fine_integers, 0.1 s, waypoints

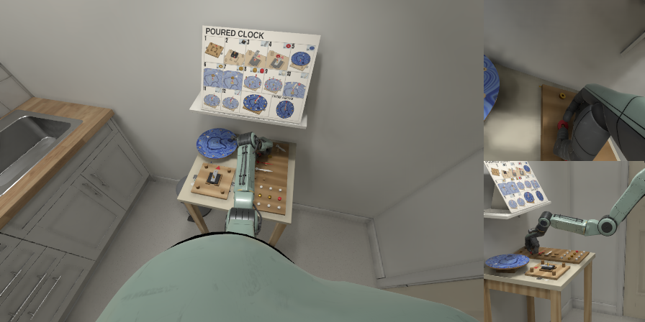R 694 -309 21, 2 -3 -100, 50 -86 4, 6, tips 22 36 129, 24 71 131, 8 52 84, -13 48 75. Base. Head -17 53. Camera 101 -22 822, 58 -18 -80, -30 -96 0
69403,-30856,2133,29987,8053,136,640,2247,3597,12920,2411,7057,13077,837,5237,8410,-1337,4841,7493,0,0,0,-2995,9201

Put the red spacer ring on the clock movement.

68740,-28447,4224,29940,8094,179,0,2249,3927,12744,2438,6555,12880,839,5241,7860,-1337,4946,7075,15,0,-4,-2848,9193
